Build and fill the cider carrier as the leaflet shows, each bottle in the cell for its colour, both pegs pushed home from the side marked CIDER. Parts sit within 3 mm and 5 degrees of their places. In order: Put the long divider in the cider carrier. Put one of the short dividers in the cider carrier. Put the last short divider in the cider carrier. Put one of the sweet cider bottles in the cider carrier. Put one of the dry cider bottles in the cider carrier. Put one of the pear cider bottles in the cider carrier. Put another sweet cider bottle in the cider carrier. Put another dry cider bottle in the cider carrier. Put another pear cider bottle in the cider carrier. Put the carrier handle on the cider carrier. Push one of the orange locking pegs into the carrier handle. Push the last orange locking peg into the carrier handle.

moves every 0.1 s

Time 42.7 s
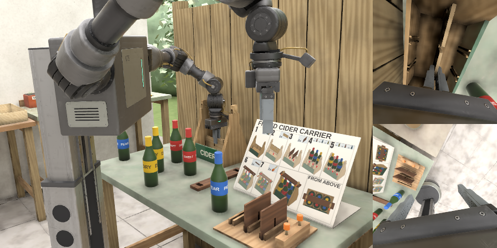C514 R544549440500600500485500401110e495467404 L533629674501600500420501441006e485521677

L500501501
hold
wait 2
L500500500
hold
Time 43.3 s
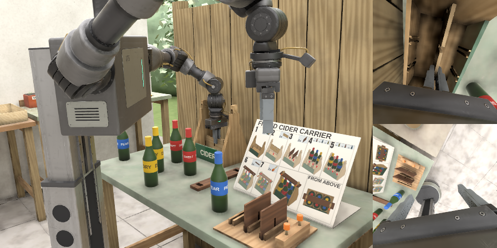C514 R544549440500600500485500401110e495467404 L533629674500600500420500441005e485521677

hold
hold
L500500500500500500515
hold
hold
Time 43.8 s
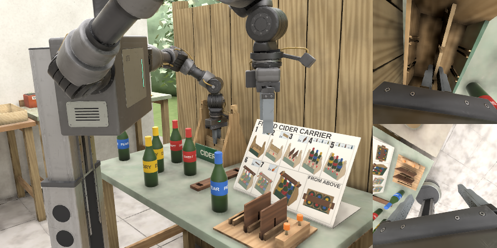C514 R544549440500600500485500401110e495467404 L533629674500600500420500441019e485521677

hold
hold
L500492500
L500481499
L495469495500503499500
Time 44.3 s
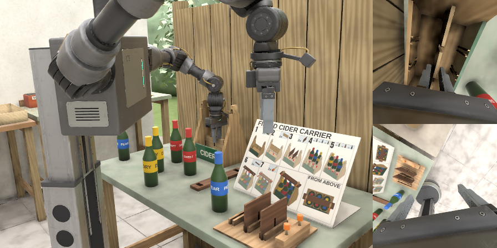C514 R544549440500600500485500401110e495467404 L533626674500600500420500441020e484520678

L487463487499506499500
L480466475498510499500
L479475463497513499500
L484483453496515499500
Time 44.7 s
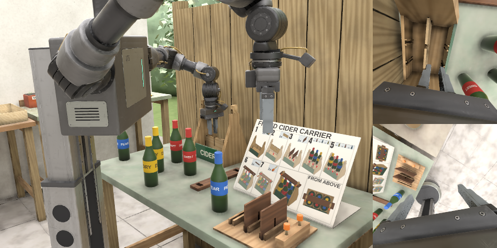C514 R544549440500600500485500401110e495467404 L527614666502600498413501450020e472519681

L491487445496516499500
L498489440496516499500
L501491437496515499503
L504492436495514499500
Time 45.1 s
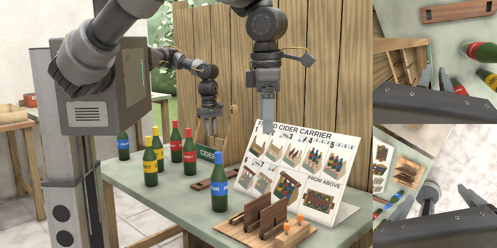C514 R544549440500600500485500401110e495467404 L525610645503600493405501469020e475518680

L505493436495514499504
L506494436496514500500e546495487
L507495436496514500500e552494482
L509496436496514500500e554494478
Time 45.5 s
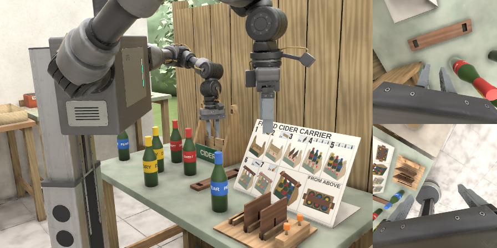C514 R544549440500600500485500401110e495467404 L526607620502599487401500487024e492517675

L509497437496514500503e555496473
L510498438496514500500e555498468
L511499438496514500500e555499463
L512501438495514500500e551501460
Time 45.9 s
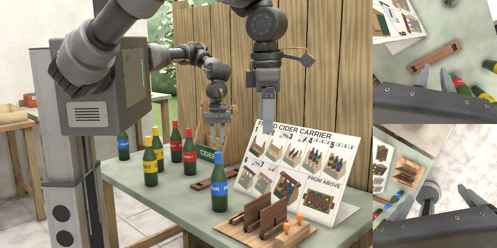C514 R544549440500600500485500401110e495467404 L529606596499598483400500505027e513516662

L514502439496514500503
L515503439496514500500
L516504440496514501500
L517504440496515501500
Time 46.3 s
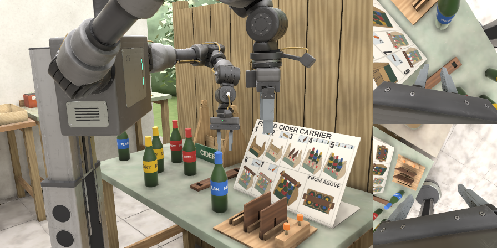C514 R544549440500600500485500401110e495467404 L534608573495597478403500524030e530517644

L518505441496515501500
L518506441496515501500e530505447
L519507442496514501500e526506447
L521506442496514501500e522504446
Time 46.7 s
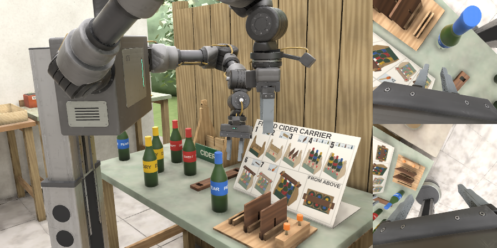C514 R544549440500600500485500401110e495467404 L541610550488596475409500542030e542519623

L521507443496514501500
L522507442496514501500
L521510444497514502500
L522509444497514502500
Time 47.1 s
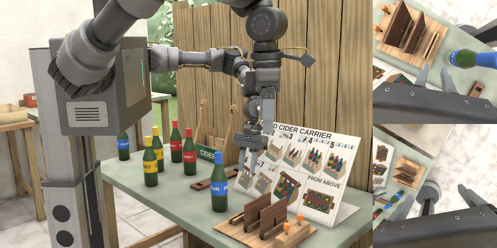C514 R544549440500600500485500401110e495467404 L548613528480595474419500559030e548522601

L523509445497514502500
L521508450497513501500
L517507459498511501500
L511504473498507500500
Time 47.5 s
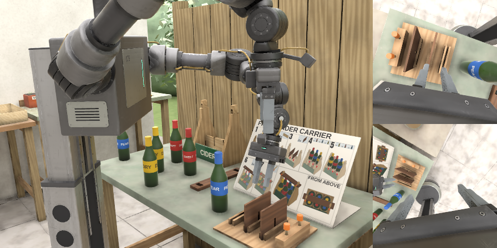C514 R544549440500600500485500401110e495467404 L555616510474593475430499571030e548524576

L505502488
hold
hold
hold
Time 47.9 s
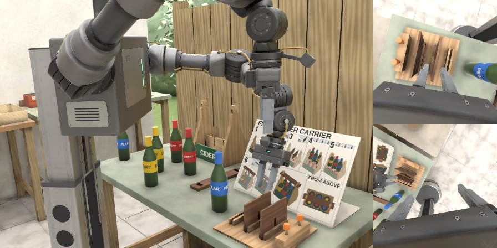C514 R544549440500600500485500401110e495467404 L557617505473593475433500574030e547525572

hold
hold
hold
L499500501
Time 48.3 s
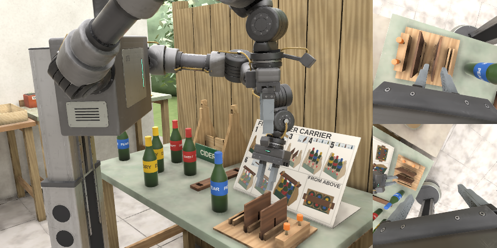C514 R544549440500600500485500401110e495467404 L557617505473593475433500574030e547525572

hold
hold
hold
L500507500
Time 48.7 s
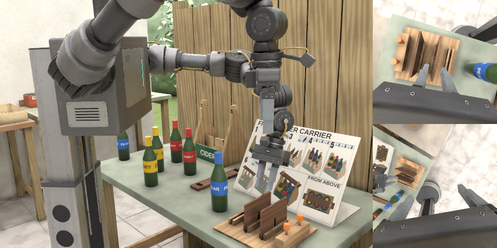C514 R544549440500600500485500401110e495467404 L557617505473593475433501574030e547525572

L500514501500500501500
L499520501
L500522501
L500522501
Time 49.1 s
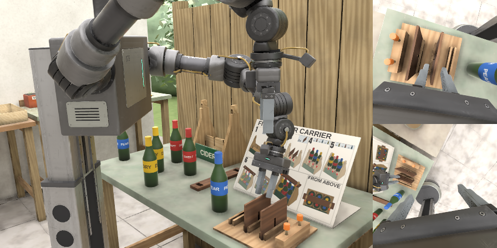C514 R544549440500600500485500401110e495467404 L557624506472593475433500574030e546529571

L500518500
L499511500
L500505500
hold
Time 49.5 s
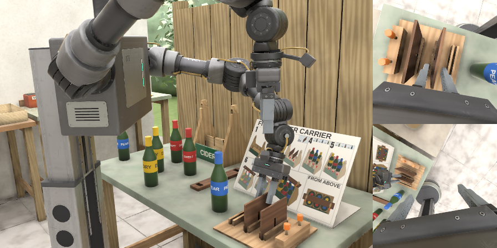C514 R544549440500600500485500401110e495467404 L557628506472593475433500574030e545533569

L500500500501500500470
hold
hold
hold
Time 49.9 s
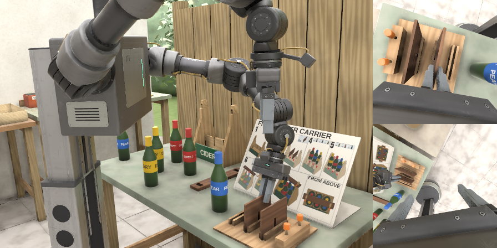C514 R544549440500600500485500401110e495467404 L556628505472593475433499574006e545533568

hold
hold
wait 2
L500490500
L500481502500499500500
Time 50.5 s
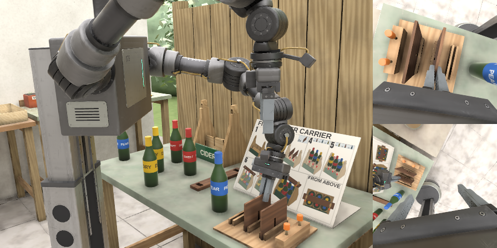C514 R544549440500600500485500401110e495467404 L557626505472593475433499574005e545532569

L499475508499495500500
L497477516499491500500
L495479525500485500500
L495482531500482500500
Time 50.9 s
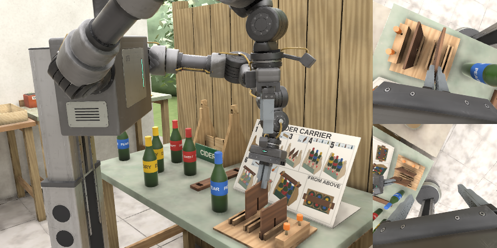C514 R544549440500600500485500401110e495467404 L556618512477593472423500564005e548527581

L494485534500480501500
L495486535500480501500
L494486535500480501500
L495485534500480500500
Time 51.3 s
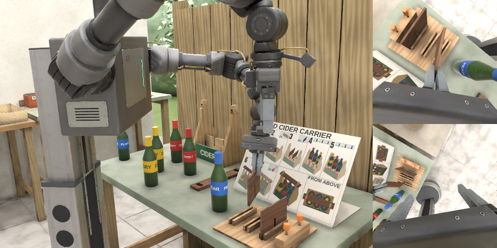C514 R544549440500600500485500401110e495467404 L554612525485593466409500541005e547526601

L495485534500480500500
L495485534500479500500
L495486535500479501500
L495486535500480501500
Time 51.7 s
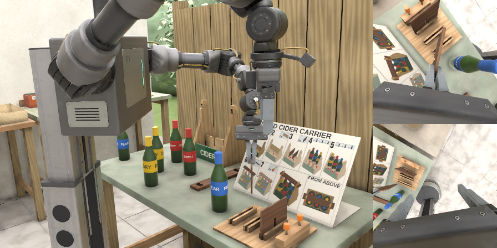C514 R544549440500600500485500401110e495467404 L553607537493593463402500517005e543524619

L495486535500480500500
L495486535500480500500
L495485535500480500500
L495485535500480500500
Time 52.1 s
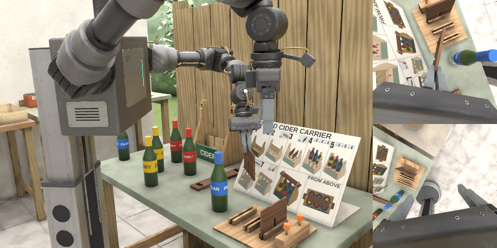C514 R544549440500600500485500401110e495467404 L551601552504593463401500488005e537522634

L495485535500480500500e479487533
L495487534500480500500
L496489529500483500500
L496492522500487501500
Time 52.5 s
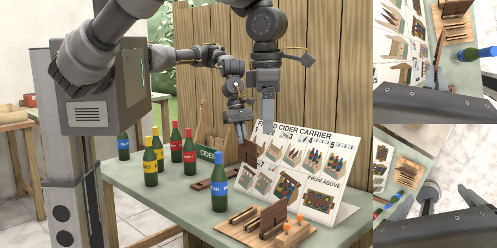C514 R544549440500600500485500401110e495467404 L550597564514593465407500464005e529518646

L498495513
L499497505500497500500
L500499500
hold
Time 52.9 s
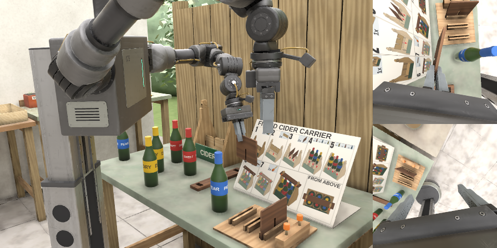C514 R544549440500600500485500401110e495467404 L550596567515593465409500460005e527517649

hold
B500500504
B500500515
B500500531
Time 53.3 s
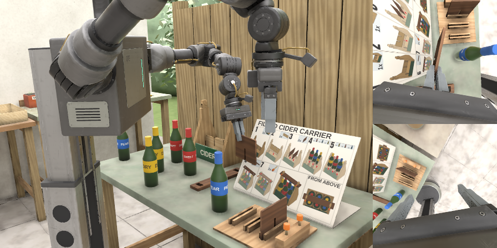C514 R546549443500600500488500401110e497467405 L549595569516593466410500457005e525517650

R501500502 L500500502 B500500547
L499501503 B500500560
R500499504 B500500569
B500500574
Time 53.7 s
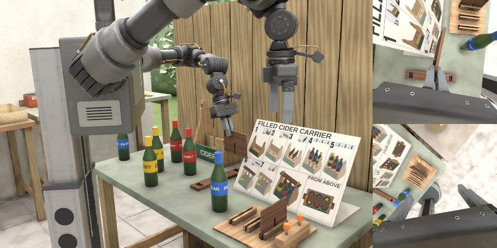C514 R559549465500600500505500400110e515467418 L539596590522593469418500442005e504517664

L499499500 B500500576
B500500572
R500500499 B500500565
B500500553
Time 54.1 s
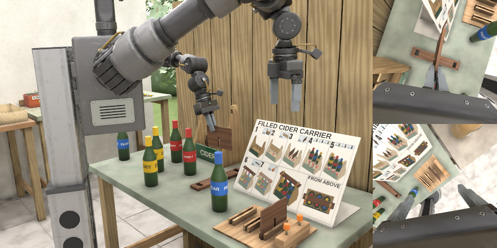C514 R568549493500600500524500403110e535467438 L524596611527593474431500427005e474517677

B500500539
R500500498 L501499499 B500500523
R500500497 L501499498
R500500496 L502499498
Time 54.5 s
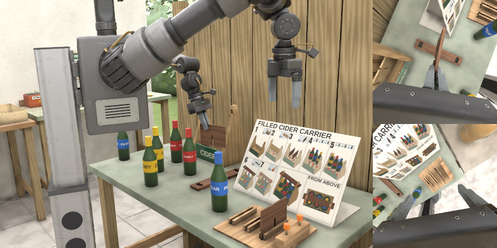C514 R570549501500600500530500405110e542467447 L519596617529593475436500424005e462517680

L501500498
R500500499
hold
hold
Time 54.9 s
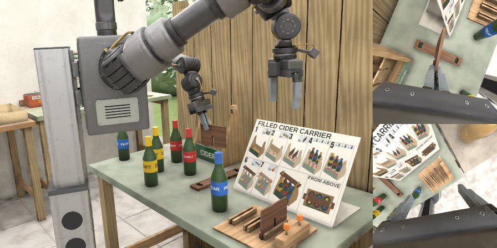C514 R570549500500600500530500405110e541467446 L520596616529593475435500424005e463517680

hold
hold
L498500507500496500500
L496501516500491500500
